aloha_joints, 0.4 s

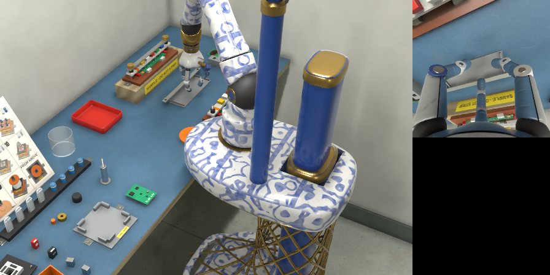R joints 30 39 -10 108 12 34 -88, 409 -279 78, -1 0 -100, 76 65 0, 43, tips 0 -30 147, 26 15 147, -25 15 147. Torso joints 579. Base. Camera -479 1219 1275, 37 -67 -64, -87 -48 0
[0.530, 0.684, -0.181, 1.881, 0.202, 0.601, -1.543, 0.31, 0.000, -0.030, 0.147, 0.026, 0.015, 0.147, -0.025, 0.015, 0.147, 0.579, 0.000, 0.000, 0.000]

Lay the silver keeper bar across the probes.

[0.605, 0.868, -0.102, 1.542, 0.120, 0.745, -1.741, 0.31, 0.000, -0.030, 0.147, 0.026, 0.015, 0.147, -0.025, 0.015, 0.147, 0.579, 0.000, 0.000, 0.000]
